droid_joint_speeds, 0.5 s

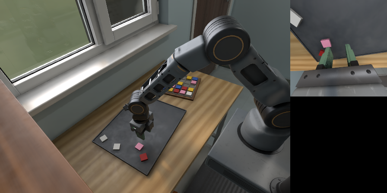R joints -34 36 103 0 41 27, 445 255 74, 0 0 -100, 11 -99 0, 37. Torso joints 479. Base. Camera 106 545 689, 54 -51 -67, -75 -66 -9

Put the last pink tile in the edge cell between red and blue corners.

[-0.13, 0.20, -0.19, 0.01, 0.00, 0.14, 0.60, 0.000, 0.000, 0.000, 0.000]
